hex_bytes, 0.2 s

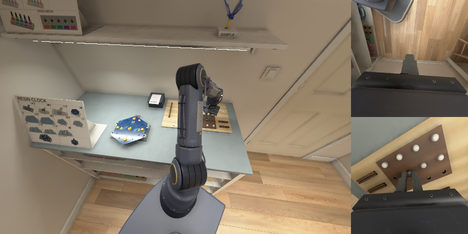R 229 640 554, 0 100 0, -88 0 48, 13. L -386 434 -267, -1 100 0, -13 0 -99, 0. Base. Head -54 49. Camera 686, 0 75 66, 100 0 0

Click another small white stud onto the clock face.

8958D47018007FD762FFF800800800800800800FFF800800800800800
